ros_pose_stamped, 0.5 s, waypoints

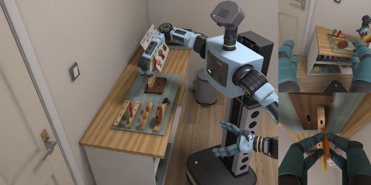R 375 -430 192, -26 -60 -76, 88 -48 7, 1, tips 19 -7 131, 19 10 131, -19 9 131, -19 -8 130. L 341 394 321, 63 -74 -23, -66 -67 35, 112, tips 19 66 131, 19 -66 131, -19 -66 131, -19 66 131. Base. Camera 824 1017 1125, -20 -79 -58, -94 32 -10
right_pose: {position: {x: 0.3753, y: -0.4297, z: 0.1924}, orientation: {x: 0.811, y: 0.469, z: -0.282, w: 0.207}}
right_gripper: {position: 0.0006}
right_thumb: {thumb_x: 0.0186, thumb_y: -0.0067, thumb_z: 0.1309}
right_index: {index_x: 0.0186, index_y: 0.0101, index_z: 0.1309}
right_middle: {middle_x: -0.0186, middle_y: 0.0087, middle_z: 0.1307}
right_ring: {ring_x: -0.0186, ring_y: -0.0085, ring_z: 0.1305}
left_pose: {position: {x: 0.3405, y: 0.3945, z: 0.3215}, orientation: {x: 0.759, y: -0.195, z: 0.507, w: 0.358}}
left_gripper: {position: 0.1117}
left_thumb: {thumb_x: 0.0186, thumb_y: 0.0661, thumb_z: 0.1310}
left_index: {index_x: 0.0186, index_y: -0.0662, index_z: 0.1310}
left_middle: {middle_x: -0.0186, middle_y: -0.0662, middle_z: 0.1310}
left_ring: {ring_x: -0.0186, ring_y: 0.0662, ring_z: 0.1310}
base: {forward: 0.0000, left: 0.0000, turn_left: 0.000}

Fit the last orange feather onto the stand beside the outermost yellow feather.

right_pose: {position: {x: 0.3717, y: -0.4345, z: 0.1842}, orientation: {x: 0.811, y: 0.469, z: -0.282, w: 0.207}}
right_gripper: {position: 0.0000}
right_thumb: {thumb_x: 0.0186, thumb_y: 0.0025, thumb_z: 0.1268}
right_index: {index_x: 0.0186, index_y: -0.0059, index_z: 0.1238}
right_middle: {middle_x: -0.0186, middle_y: -0.0055, middle_z: 0.1239}
right_ring: {ring_x: -0.0186, ring_y: 0.0040, ring_z: 0.1244}
left_pose: {position: {x: 0.3406, y: 0.3951, z: 0.3213}, orientation: {x: 0.759, y: -0.195, z: 0.508, w: 0.357}}
